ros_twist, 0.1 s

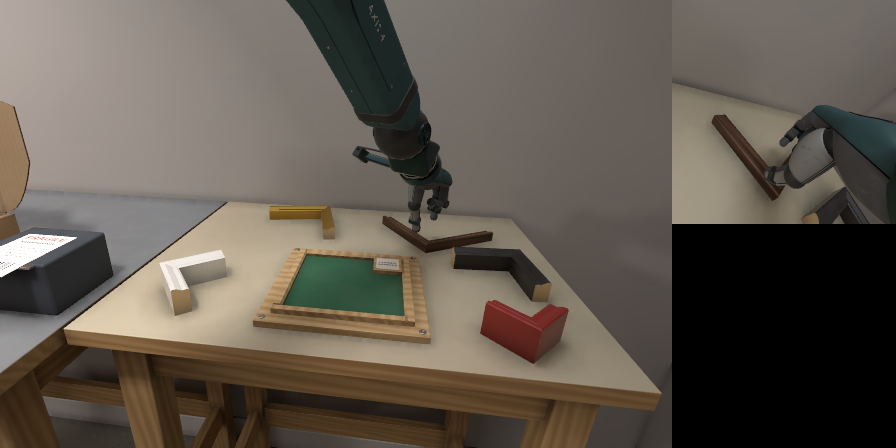R 779 -266 50, 23 3 -97, 84 -50 19, 24, tips 15 20 125, 15 74 126, 6 44 74. Camera 98 -302 296, 89 28 -36, 31 -95 2

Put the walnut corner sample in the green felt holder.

twist: {linear: {x: -0.004, y: -0.029, z: 0.005}, angular: {x: -0.83, y: 0.33, z: 0.79}}
gripper: {position: 0.024}
thumb: {thumb_x: 0.000, thumb_y: 0.000, thumb_z: 0.000}
index: {index_x: 0.000, index_y: 0.000, index_z: 0.000}
middle: {middle_x: 0.000, middle_y: 0.000, middle_z: 0.000}
